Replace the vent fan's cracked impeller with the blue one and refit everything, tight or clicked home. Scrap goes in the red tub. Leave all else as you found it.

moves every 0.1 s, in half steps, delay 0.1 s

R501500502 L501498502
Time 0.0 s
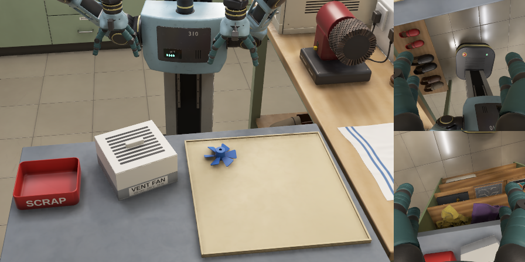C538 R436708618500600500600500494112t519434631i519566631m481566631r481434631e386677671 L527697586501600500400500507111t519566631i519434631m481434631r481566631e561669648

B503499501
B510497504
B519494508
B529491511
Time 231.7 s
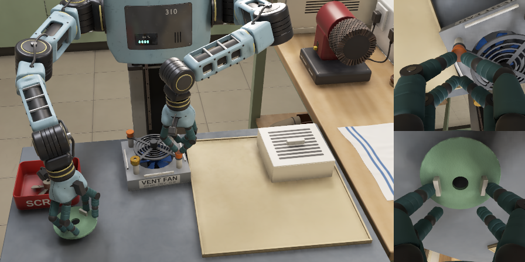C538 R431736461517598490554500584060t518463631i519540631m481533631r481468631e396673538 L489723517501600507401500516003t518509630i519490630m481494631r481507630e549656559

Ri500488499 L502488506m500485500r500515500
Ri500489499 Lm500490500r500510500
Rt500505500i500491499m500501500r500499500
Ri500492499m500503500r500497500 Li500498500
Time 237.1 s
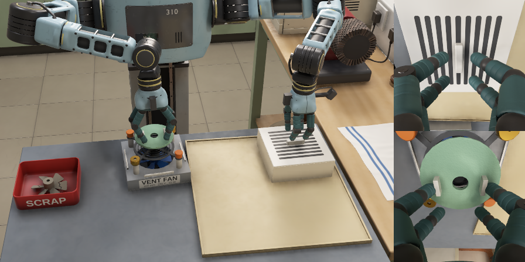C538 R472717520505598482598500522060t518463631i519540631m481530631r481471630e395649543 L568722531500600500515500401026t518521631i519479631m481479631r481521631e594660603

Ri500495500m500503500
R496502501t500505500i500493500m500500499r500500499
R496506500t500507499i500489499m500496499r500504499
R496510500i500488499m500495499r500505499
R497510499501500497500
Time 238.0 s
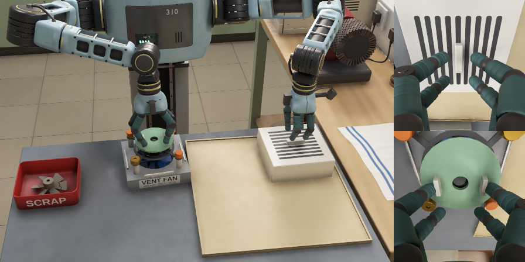C538 R472720519505598482598498522060t518464631i519540631m481529630r481472630e395651542 L568722531500600500515500401026t518521631i519479631m481479631r481521631e594660603

R499524503t500503500m500503500r500497500 L499498503
Rt500504500
Rt500506499i500490499m500497499r500503499
Rt500507499i500488499m500495499r500505499
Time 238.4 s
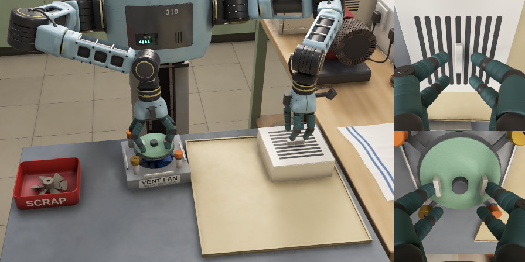C538 R472724519505598482598498522060t518463631i519540631m481533631r481468631e395652542 L568722531500600500515500401026t518521631i519479631m481479631r481521631e594660603

hold
Ri500489499m500498500r500502500
Rt500503500i500495500m500501500r500499500 L499508503
Rt500499500i500499500 L499526503
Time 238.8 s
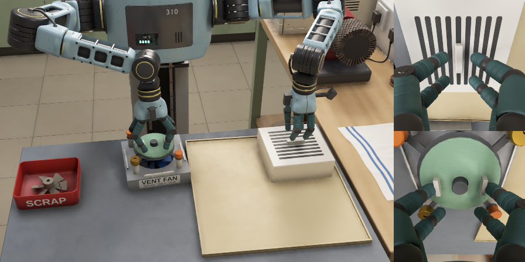C538 R472725519505598482598499522059t518464631i519539631m481529630r481473630e395652542 L568722531500600500515500401026t518521631i519479631m481479631r481521631e594660603

R498490501t500498500i500502500m500504500r500496500 L500540504500498500500t500495500i500505500m500506500r500495500
R498474501t500496500i500504500m500506500r500494500 L499542503
R487460499501494502500t500499500i500502500m500503500r500497500 L499530503t500495500i500505500m500506500r500495500
R468456496501484504500t500496500i500504500m500507500r500493500 L499516503t500495500i500505500m500506500r500495500
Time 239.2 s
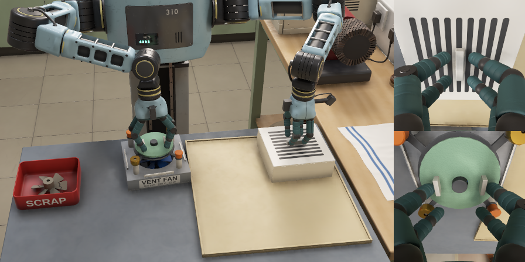C538 R472723519505598482598498522064t518461631i519541631m481532630r481469630e395652542 L569727531500600500515500401019t518518631i519482631m481483631r481518631e594661603

R440462490503460507500t500485500i500515500m500519501r500480501e452492519 Lt500495500i500505500m500506500r500495500
R414478485505432513500t500482500i500518500m500523501r500475501e432502525 Lt500495500i500505500m500506500r500495500
R400492482507406517500i500512500e425514528 Lt501500500i500506500m500506500r500499500
R399500485507392519500m500510500e428520529 Li500506500m500501500
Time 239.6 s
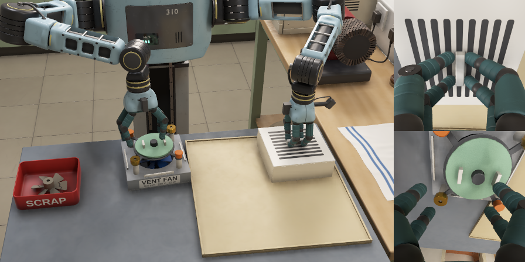C538 R463716518505599485591502542090t518448631i519553632m481548631r481453631e387650545 L569729531500600500515500401010t518514632i519487631m481488632r481514631e594662603

R400502488507386517500e433522531 Lt500494498i500507497m500509496r500491497
R399502491509386516500e437524532 Lt500485494i500517491m500520490r500479490
R396502492510388513500e441524535 L498496501t500478489i500527483m500529482r500469482
R389502493509390511500e442524538 L498484501t500478488i500529481m500531480r500469481
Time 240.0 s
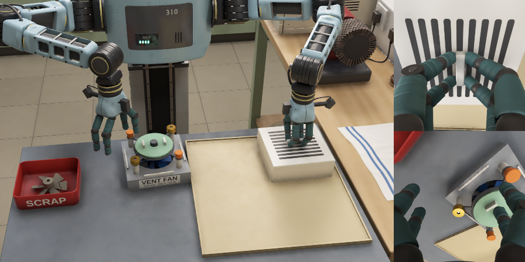C538 R446717515503600492545506589100t518442631i519558632m481558631r481443631e374654551 L569729531500600500515500401007t519513631i519489631m481490631r481513631e594662603

R394502493507406508500e445520541 L498468501t500479489
R407500494507428506500 L499454503t500480490m500530481r500470482
R431500495506456504500 L497458503i500529482
R462500498503478503500 L499472503
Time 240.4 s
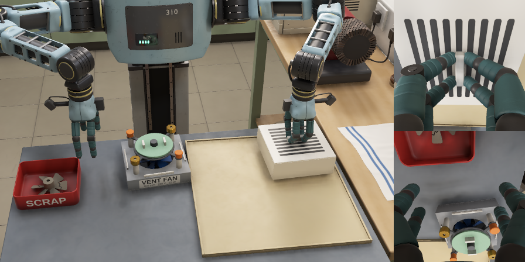C538 R428717514501600499488501599100t518442631i519558632m481558631r481442631e364658558 L568725531500600500516500401005t519511630i519490631m481490631r481512631e594661603

hold
hold
hold
hold
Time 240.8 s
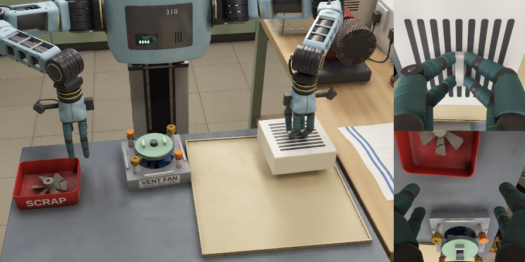C538 R423717513500600500478500598100t518442631i519558632m481558631r481442631e362659560 L568722531500600500516500401005t519511630i519490631m481490631r481512631e594661603

hold
L494464502
L486430502
L456402498
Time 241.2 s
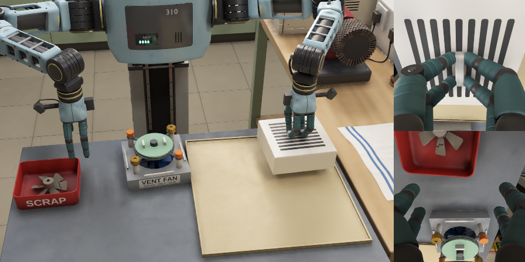C538 R423717513500600500478500598100t518442631i519558632m481558631r481442631e362659560 L568721531500600500516500401005t519511630i519490631m481490631r481512631e594660603

L421400497e476450467
L383424493500498500500
L359456492
L345482491501498502500
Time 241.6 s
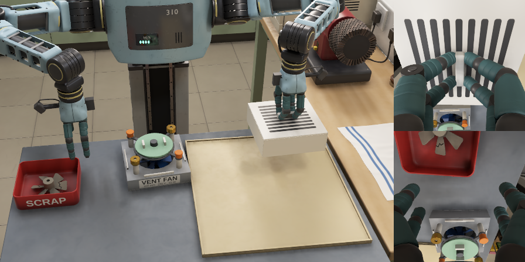C538 R423717513500600500478500598100t518442631i519558632m481558631r481442631e362659560 L557705530500600500516500401005t519511630i519490631m481490631r481512631e591653599

L341494491501498502500
L341498491501496502500e428460417
L341500491e417462417
L339500491501496504500e407468419
